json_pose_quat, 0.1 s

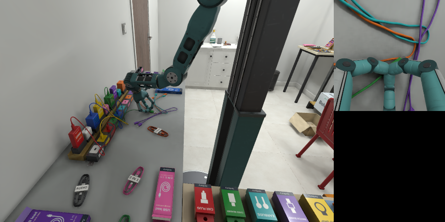R 346 -197 10, -47 5 -88, -35 91 24, 0, tips 0 -9 136, 4 2 136, -8 5 135. Base. Camera 210 721 580, 3 -85 -53, -100 -4 1
{"arm": {"position": [0.346, -0.197, 0.010], "rotation": [0.234, 0.201, -0.948, -0.074], "gripper": 0.000, "thumb": [0.000, -0.009, 0.136], "index": [0.004, 0.002, 0.136], "middle": [-0.008, 0.005, 0.135]}, "base": [0.000, 0.000, 0.000]}

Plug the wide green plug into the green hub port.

{"arm": {"position": [0.346, -0.197, 0.020], "rotation": [0.234, 0.201, -0.948, -0.075], "thumb": [0.000, -0.003, 0.132], "index": [-0.005, -0.003, 0.129], "middle": [0.000, 0.001, 0.130]}}
